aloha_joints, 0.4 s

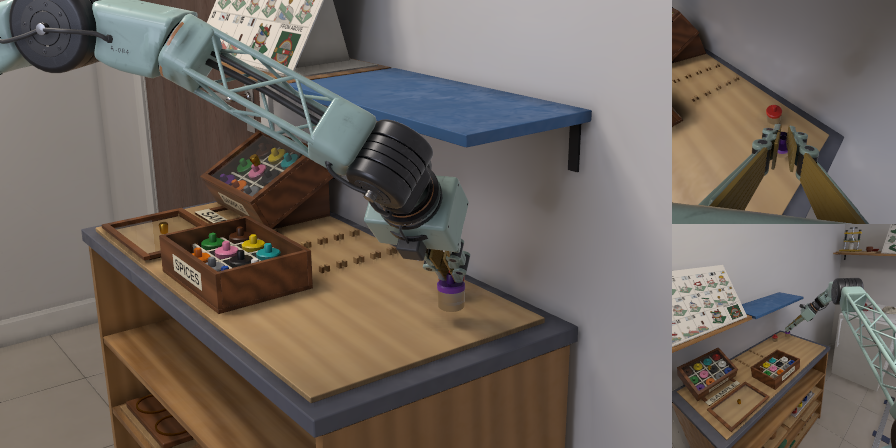R joints 50 72 45 52 67 -107, 923 -687 929, 61 40 -68, 55 -83 0, 12. Torso joints 152. Base. Camera 58 -1771 1480, 49 81 -33, 85 -53 -4
[0.874, 1.262, 0.780, 0.902, 1.177, -1.862, 0.07, 0.152, 0.000, 0.000, 0.000]

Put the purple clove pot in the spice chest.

[0.857, 1.155, 0.986, 0.866, 1.303, -2.058, 0.00, 0.152, 0.000, 0.000, 0.000]
